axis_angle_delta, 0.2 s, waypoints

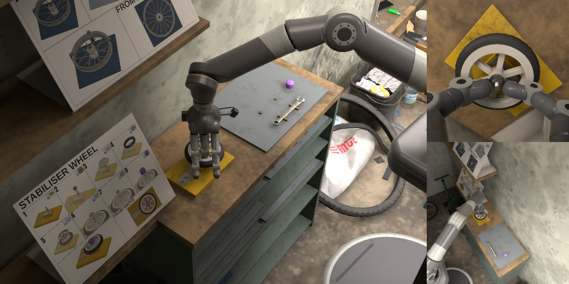R 616 428 87, 0 0 -100, -75 66 0, 12, tips 0 -19 158, 30 125 157, 0 16 160, -30 123 159. Camera -287 1280 1424, 49 -48 -73, -70 -71 0

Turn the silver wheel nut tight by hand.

position: 0.0 -0.1 0.0; rotation: 0.00 0.00 1.00 25.6; gripper: 1.2; thumb: 0.0 0.0 0.0; index: 0.0 0.0 0.0; middle: 0.0 0.0 0.0; ring: 0.0 0.2 -0.2
